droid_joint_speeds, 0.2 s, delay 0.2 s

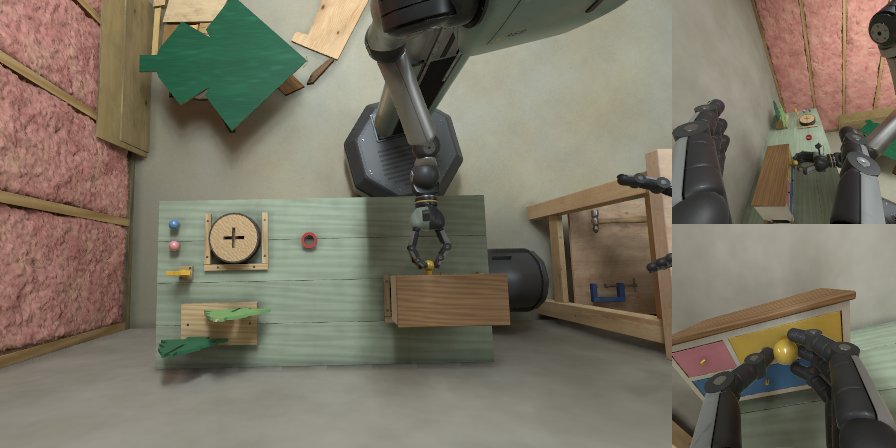R joints -25 -4 -12 93 25 22 101, 497 -212 149, 97 -23 0, -22 -96 -18, 25, tips 0 -20 145, 23 13 145, 0 23 147, -23 14 145. L joints 45 42 -24 105 -65 39 127, 497 55 558, -13 -99 -7, -94 14 -32, 126, tips 0 76 145, 23 -74 147, 0 -74 147, -23 -74 147. Torso joints 937. Base. Camera 441 -456 1190, -10 3 -99, 25 97 0

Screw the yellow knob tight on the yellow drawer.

[0.08, 0.26, -0.32, -0.06, 0.45, -0.04, -1.63, 0.78, 0.000, -0.006, 0.000, 0.000, 0.000, 0.000, 0.000, 0.000, 0.000, 0.000, 0.000, 0.000, 0.00, 0.00, 0.00, 0.00, 0.00, 0.00, 0.00, 0.00, 0.000, 0.000, 0.000, 0.000, 0.000, 0.000, 0.000, 0.000, 0.000, 0.000, 0.000, 0.000, 0.000, 0.000, 0.000, 0.00]
